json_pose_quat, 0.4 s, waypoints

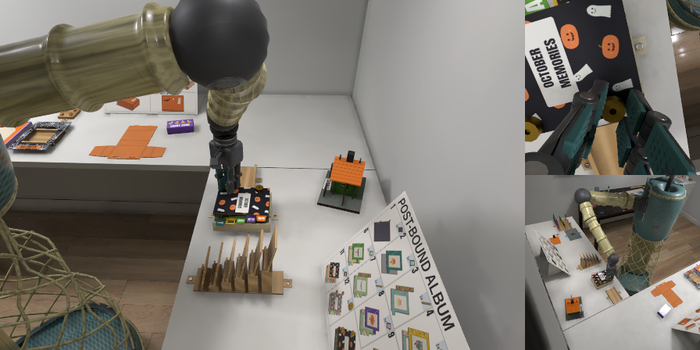R 635 -280 939, 0 0 -100, -20 98 0, 21. Base. Camera 178 -928 1603, 52 58 -63, 73 -68 -1
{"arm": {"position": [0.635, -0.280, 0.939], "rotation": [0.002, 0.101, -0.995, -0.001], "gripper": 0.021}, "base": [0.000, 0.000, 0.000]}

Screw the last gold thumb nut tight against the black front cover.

{"arm": {"position": [0.635, -0.279, 0.940], "rotation": [0.002, -0.314, -0.949, -0.002], "gripper": 0.017}, "base": [0.001, 0.000, 0.000]}
